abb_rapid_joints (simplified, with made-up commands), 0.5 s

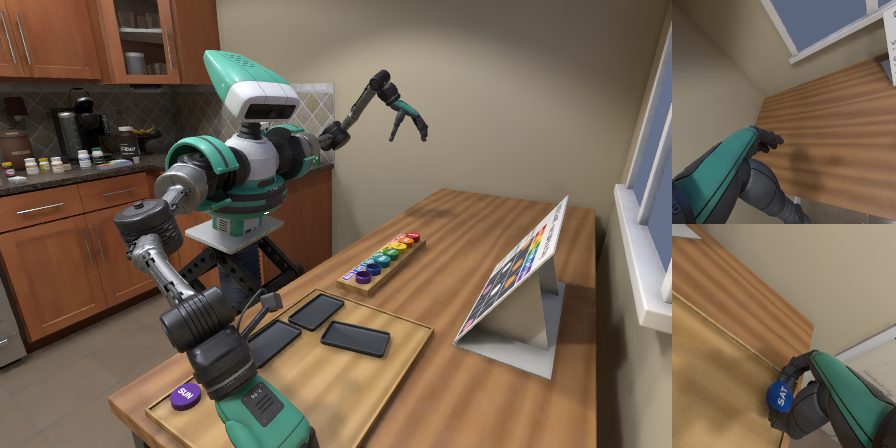R joints 79 66 -61 43 90 -56 -22, 586 -640 27, 0 0 -100, 99 -12 0, 38, tips 15 21 124, 23 73 125, 6 74 125, -10 40 62, -21 40 56. L joints 124 85 -72 112 78 -104 45, 430 421 309, 1 0 -100, -91 -42 -1, 96, tips 15 12 123, 21 -106 124, 4 -106 125, -13 -107 122, -28 -104 102. Torso joints 208. Base. Camera 776 -893 464, -41 85 -34, 90 43 0
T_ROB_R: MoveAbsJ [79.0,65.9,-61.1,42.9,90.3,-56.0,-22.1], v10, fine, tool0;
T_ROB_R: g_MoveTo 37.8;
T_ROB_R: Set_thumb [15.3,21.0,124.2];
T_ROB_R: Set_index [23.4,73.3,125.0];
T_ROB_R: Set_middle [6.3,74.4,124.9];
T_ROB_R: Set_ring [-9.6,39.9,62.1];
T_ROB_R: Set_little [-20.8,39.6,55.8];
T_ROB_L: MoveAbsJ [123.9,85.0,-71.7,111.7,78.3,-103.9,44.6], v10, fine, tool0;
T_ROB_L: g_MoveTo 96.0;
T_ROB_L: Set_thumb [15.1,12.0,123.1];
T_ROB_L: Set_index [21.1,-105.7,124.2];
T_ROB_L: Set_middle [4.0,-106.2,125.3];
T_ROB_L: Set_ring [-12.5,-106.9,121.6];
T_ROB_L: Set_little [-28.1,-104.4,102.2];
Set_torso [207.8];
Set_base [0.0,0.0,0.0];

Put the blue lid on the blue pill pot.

T_ROB_R: MoveAbsJ [81.4,78.0,-65.3,73.6,83.6,-58.5,1.8], v300, fine, tool0;
T_ROB_R: g_MoveTo 23.4;
T_ROB_R: Set_thumb [16.4,32.5,122.5];
T_ROB_R: Set_index [22.7,67.8,124.1];
T_ROB_R: Set_middle [6.4,68.2,124.0];
T_ROB_R: Set_ring [-9.6,40.0,58.1];
T_ROB_R: Set_little [-20.8,40.2,52.4];
T_ROB_L: MoveAbsJ [123.9,84.8,-71.8,111.6,78.3,-103.9,44.6], v10, fine, tool0;
